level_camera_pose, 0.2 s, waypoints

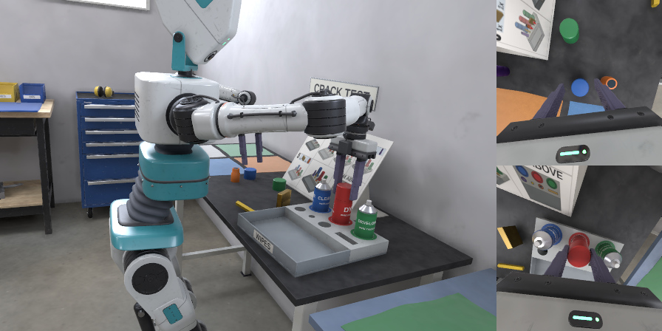R 314 359 1030, 0 100 0, 60 0 -80, 50. L 49 411 1496, 16 97 -18, -74 0 -67, 75. Base. Camera 489, 2 28 96, 100 -8 0
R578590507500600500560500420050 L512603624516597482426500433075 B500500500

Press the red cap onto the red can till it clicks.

R578590507500600500560500420070 L512605624516597482426500433071
